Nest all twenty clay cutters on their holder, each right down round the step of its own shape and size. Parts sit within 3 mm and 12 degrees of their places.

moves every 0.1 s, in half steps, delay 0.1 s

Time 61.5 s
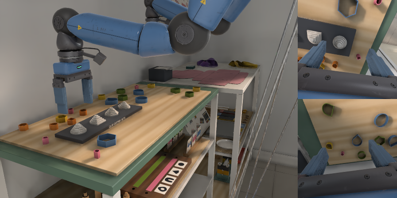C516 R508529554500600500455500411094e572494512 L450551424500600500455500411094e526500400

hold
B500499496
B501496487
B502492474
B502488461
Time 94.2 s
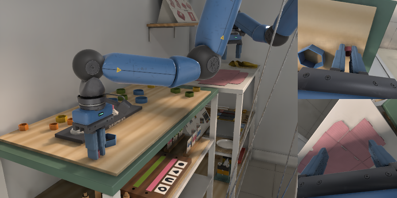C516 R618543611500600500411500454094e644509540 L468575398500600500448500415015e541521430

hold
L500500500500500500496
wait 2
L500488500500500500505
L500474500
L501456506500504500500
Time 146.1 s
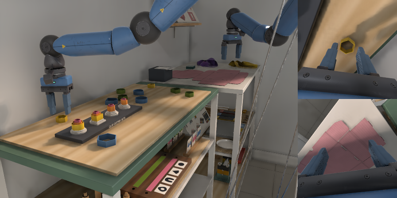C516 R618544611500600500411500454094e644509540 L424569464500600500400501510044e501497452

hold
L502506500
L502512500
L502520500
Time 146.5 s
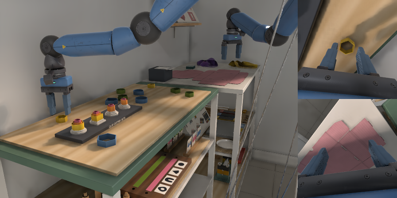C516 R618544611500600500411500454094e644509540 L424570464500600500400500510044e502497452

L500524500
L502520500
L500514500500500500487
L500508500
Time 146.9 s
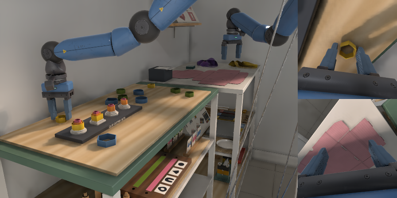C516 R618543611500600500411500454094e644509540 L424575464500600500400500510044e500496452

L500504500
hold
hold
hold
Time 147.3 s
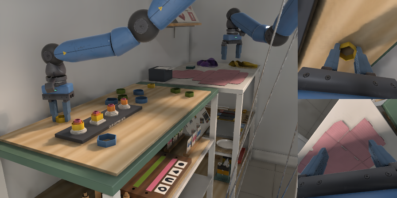C516 R618543611500600500411500454094e644509540 L424576464500600500400500510034e500496452

hold
L502498500500500500496
hold
L500500500
hold
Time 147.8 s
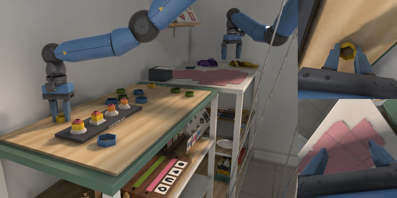C516 R618544611500600500411500454094e644509540 L424576464500600500400500510034e500496452

hold
L500488498500500500505
L502474500
L511454501
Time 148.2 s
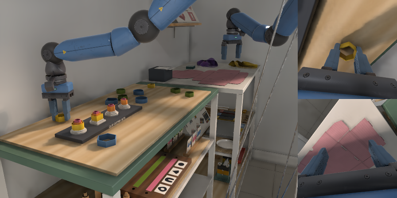C516 R618544611500600500411500454094e644509540 L424573464500600500400500510034e501497452

L523438502500498500500
L551442506500494500500
L583454510500492500500
L613476515500490500500
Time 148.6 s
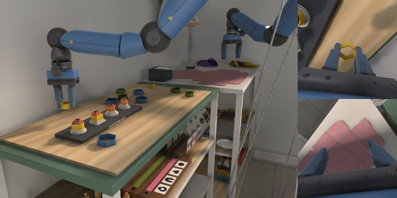C516 R618544611500600500411500454094e644509540 L435561465499600500400499506034e514508451

L632492519500490498500
L630502517500490498500
L613504515500490498500
L581504511501492498500
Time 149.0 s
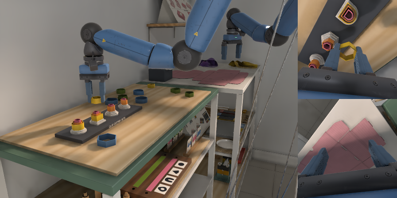C516 R618544612500600500411500454094e644509540 L459560469499600500400499499034e532518450

L549504506
L521504503500498498500
L506502500
hold
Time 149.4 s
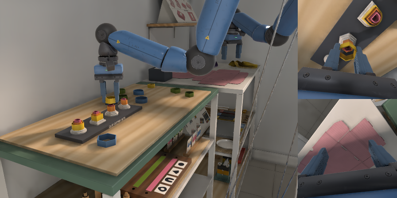C516 R618543611500600500411500454094e644509540 L468561470500600500400500496034e543522449

hold
L500504500
L500508502
L500518502
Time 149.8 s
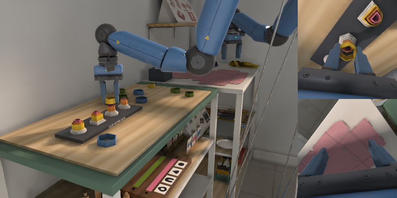C516 R618544611500600500411500454094e644509540 L468561470500600500400500496034e542522449

L500528500
L500530498
L500524500
L500518500
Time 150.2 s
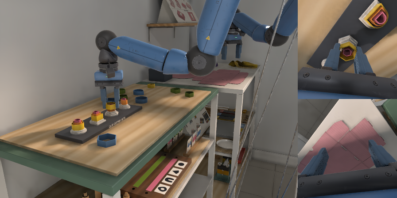C516 R618544611500600500411500454094e644509540 L468568470500600500400500496034e544522448

L500514500
L500508500
L500504500500500500510
L500502500500500500509
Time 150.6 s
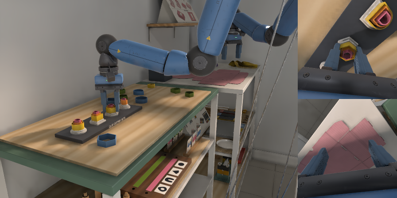C516 R618543611500600500411500454094e644509540 L468570470500600500400500496034e544522448

hold
hold
hold
hold
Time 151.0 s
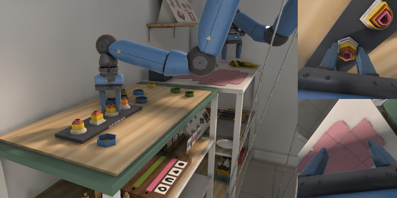C516 R618544611500600500411500454094e644509540 L468570470500600500400500496043e544522448

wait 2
L502490500
L502478500
L500464500
L501456504
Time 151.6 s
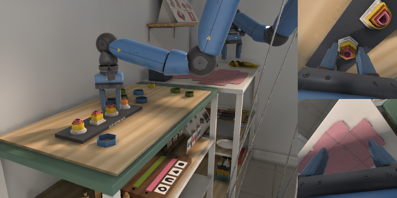C516 R618543611500600500411500454094e644509540 L468567470500600500400500496043e543522448

L507462521502494500500
L515476544504488499500
L525490576504482501500
L533496601506476500500
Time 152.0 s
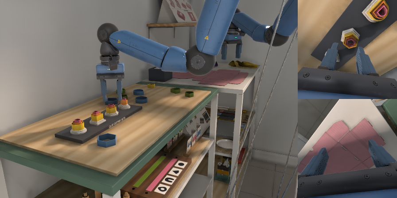C516 R618543611500600500411500454094e644509540 L470560477500600502401500490043e543522451

L539498616508470500500
L541500624509468502500
L542500628509468502500
L542500628509468502500
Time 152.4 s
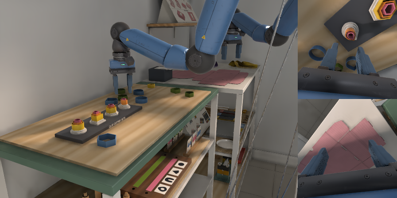C516 R618544612500600500411500454094e644509540 L479560503497600506405500468043e544521458

L542500628509468504500
L542500626509468504500
L542500626509468504500
L540502626507468504500
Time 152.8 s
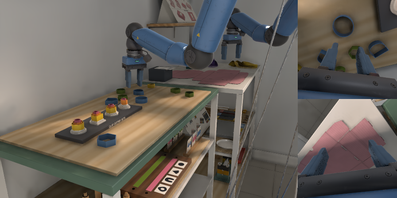C516 R618543611500600500411500454094e644509540 L487560528493599510414500449043e544520465

L540506628508468506500
L540512628508468506500
L540522626508468506500
L539526622508470506500
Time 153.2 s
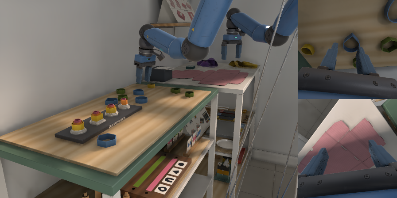C516 R618543611500600500411500454094e644509540 L497562559485598513431499427043e544512484

L536526613505472505500
L530522598505476505500
L521516569505482505500
L512508540503490503500
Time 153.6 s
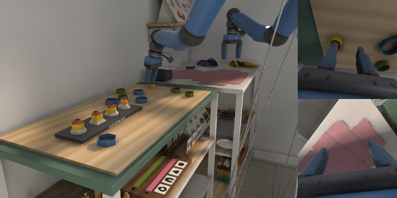C516 R618544612500600500411500454094e644509540 L504568582479597513447500415043e545500501

L504502517502496501500
L499500504
L500500498500500500500
hold
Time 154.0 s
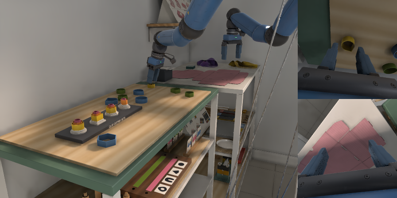C516 R618544611500600500411500454094e644509540 L505568586477597513450500413043e545497504

L500500500
L498506500
L498510500
L498518500
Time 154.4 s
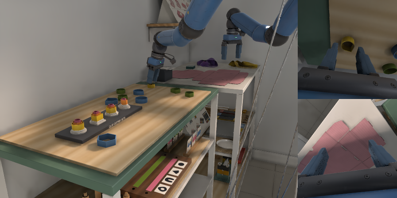C516 R618544612500600500411500454094e644509540 L505569586477597513450500413043e545497504

L500524498
L500520498
L500514500500500500486
L500508500
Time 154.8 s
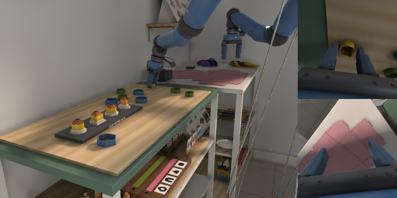C516 R618543611500600500411500454094e644509540 L505573586477597513450500413043e544495505

hold
hold
L500500500
hold
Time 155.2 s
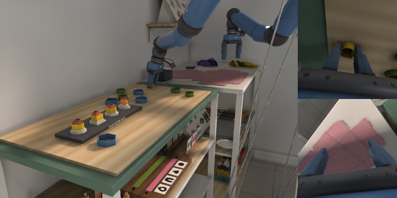C516 R618544612500600500411500454094e644509540 L505574586477597513450500413033e544495506

hold
L500500500500500500495
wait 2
L502490500
L500474498
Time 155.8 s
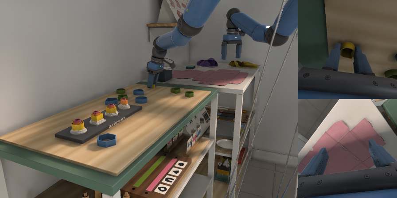C516 R618544612500600500411500454094e644509540 L505574586477597513450500413033e544495506

L498454492
L495440479500502500500
L486442452500508500500
L479454425500514500500
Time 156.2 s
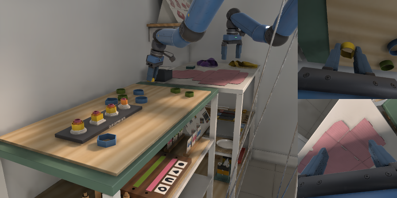C516 R618544612500600500411500454094e644509540 L504562581478597514448500415033e545503498

L470474398500518500500
L464490379498520500500
L462498371498522500500
L463500369498524500500
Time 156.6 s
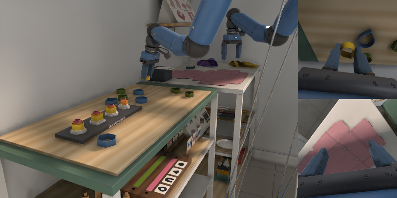C516 R618543611500600500411500454094e644509540 L496559556480596517435500424033e547516477

L463502369500524500500
L463502369500522500500
L463502369498522500500
L461504369498524500500
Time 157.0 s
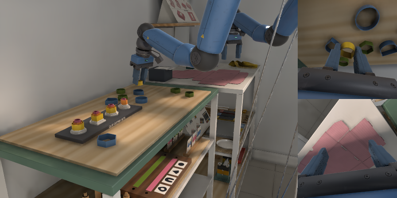C516 R618543611500600500411500454094e644509540 L490559531483596520425501434033e550521463

L461504369498524500500
L464504373498522500500
L467504385498520500500
L471504400498518500500
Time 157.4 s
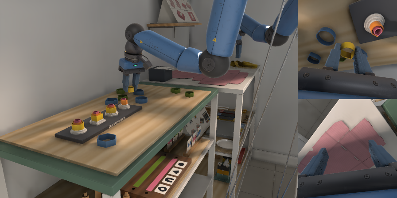C516 R618543611500600500411500454094e644509540 L481559501487596523413500450033e555524448

L478504427498512500500
L487502456498506500500
L495502481
L499500494500502500500
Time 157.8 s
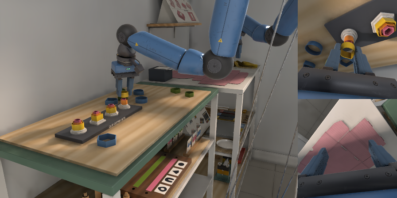C516 R618543611500600500411500454094e644509540 L478560490488597523410500456033e556525446

hold
hold
L500504500
L500510500500498500500
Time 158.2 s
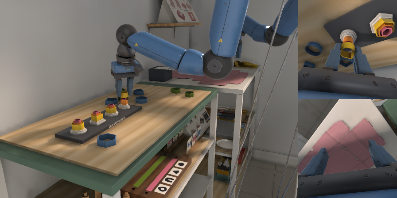C516 R618544611500600500411500454094e644509540 L478560490489597523410500456033e556525446

L500518500
L500526500
L500526500
L500522500
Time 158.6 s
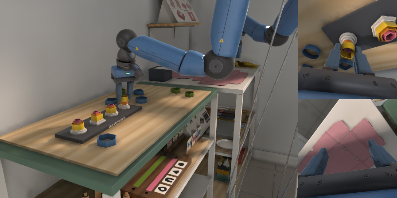C516 R618544611500600500411500454094e644509540 L478565490489597523410500456033e557525446

L500518500
L500512498
L500508498
L500504500500500500510
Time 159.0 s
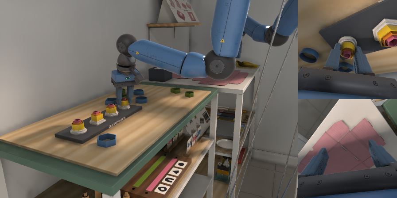C516 R618543611500600500411500454094e644509540 L477568489488597523410500456033e557525446

L500502500500500500508
hold
hold
hold
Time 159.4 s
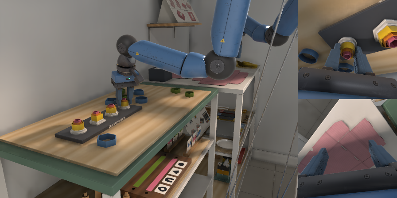C516 R618544611500600500411500454094e644509540 L477569490488597523410500456041e557525446

hold
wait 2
L502490500
L502480500
L500468500
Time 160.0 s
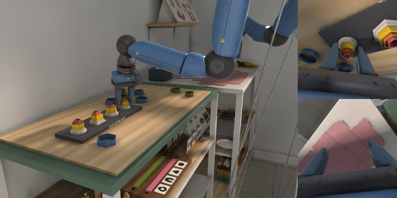C516 R618544611500600500411500454094e644509540 L478567489488597523410500456041e557525446

L497458505500500500514
L495466522500498498500
L494478543498496499500
L491492570496494499500
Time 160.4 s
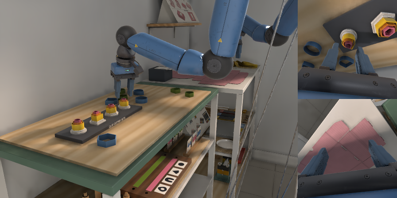C516 R618543611500600500411500454094e644509540 L477560493489597523411500455041e553524448

L485498597496492499500
L482500612495490497500
L482502618495490497500
L480508620497490497500
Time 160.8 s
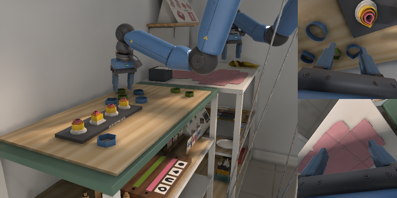C516 R618543611500600500411500454094e644509540 L474560514489598518414500449055e542520460

L480514620497488497500
L482520620497488497500
L481526616495490497500
L483528605497490497500
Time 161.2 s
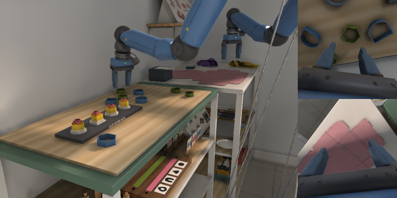C516 R618543611500600500411500454094e644509540 L470564541490599514419500442055e530509479

L486524592498492499500
L489516565498494499500
L493508539500496500500
L496504517
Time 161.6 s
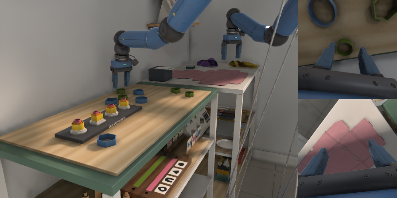C516 R618544612500600500411500454094e644509540 L467568559491599510422500437055e523496493

hold
hold
hold
hold
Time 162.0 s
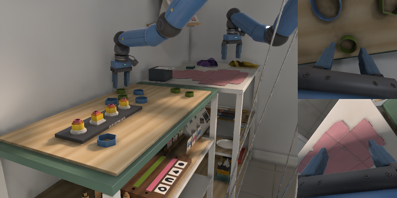C516 R618543611500600500411500454094e644509540 L467569560491599511422500437055e523495494

R500500500
L500500500
L498500500
L498500500
hold
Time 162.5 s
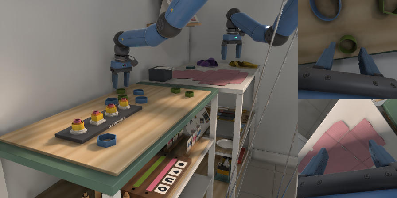C516 R618544611500600500411500454094e644509540 L466569560491599511422500437055e522494494

hold
L502504500
L501510498
L500518498
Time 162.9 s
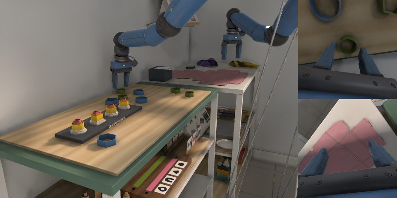C516 R618544611500600500411500454094e644509540 L467570560491599511422500437055e522494494

L500524500
L500522500
L500514500500500500487
L500506500
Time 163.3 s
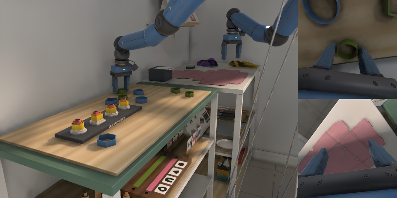C516 R618544611500600500411500454094e644509540 L466575560491599511422500437055e521492496

hold
hold
L500502500
hold
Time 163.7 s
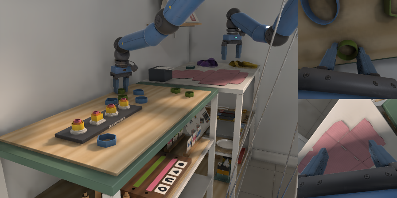C516 R618544611500600500411500454094e644509540 L466575560491599511422500437046e521492496

L500500500500500500494
hold
hold
L500490500
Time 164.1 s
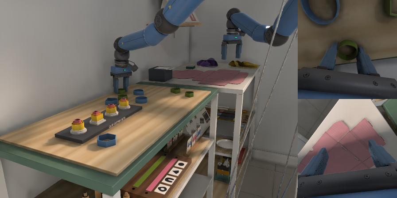C516 R618544611500600500411500454094e644509540 L466575560491599511422500437045e521492496

L500476498
L500454490500498500500
L499438478500496500500
L494440452500490500500
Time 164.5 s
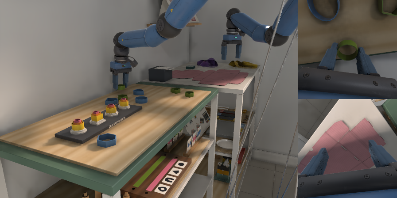C516 R618544612500600500411500454094e644509540 L466566558491599511423500436045e524497491

L487452425500486498500
L482474395500480498500
L479490375500476500500
L479500367500476500500
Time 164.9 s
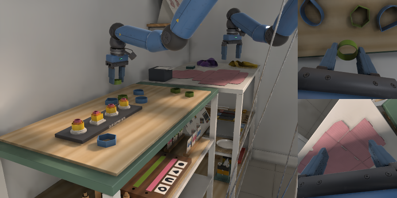C516 R618544611500600500411500454094e644509540 L463559537489599510433500426045e528509477

L481500367498476499500
L481500365498474499500
L479502367498474500500
L479502367498474500500
